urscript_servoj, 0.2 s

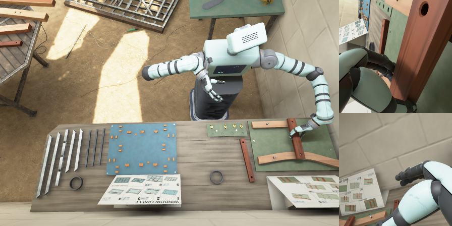R joints 76 90 -7 140 -114 72 -71, 376 -115 1271, 23 91 -35, 97 -25 -1, 81, tips 13 -10 103, 18 89 104, 3 90 105. L joints 36 81 -21 87 139 -70 -80, 549 401 928, 54 0 -84, -1 100 -1, 42, tips 13 -11 105, 20 -65 105, 6 -65 105. Torso joints 199. Base. Camera 819 -346 2136, -36 -4 -93, 1 100 -5
servoj([1.3191, 1.5654, -0.1217, 2.4507, -1.9857, 1.2623, -1.2367]) # right
rq_move(0) # right
set_thumb([0.013, -0.010, 0.103]) # right
set_index([0.018, 0.089, 0.104]) # right
set_middle([0.003, 0.090, 0.105]) # right
servoj([0.6206, 1.4165, -0.3642, 1.5234, 2.4182, -1.2175, -1.4005]) # left
rq_move(124) # left
set_thumb([0.013, -0.011, 0.105]) # left
set_index([0.020, -0.065, 0.105]) # left
set_middle([0.006, -0.065, 0.105]) # left
set_torso([0.199])
set_base([0.000, 0.000, 0.0000])

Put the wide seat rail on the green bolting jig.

servoj([0.6066, 1.4040, -0.3598, 1.5193, 2.4104, -1.2062, -1.4187]) # left
rq_move(171) # left
set_thumb([0.014, -0.032, 0.101]) # left
set_index([0.019, -0.054, 0.103]) # left
set_middle([0.006, -0.054, 0.102]) # left
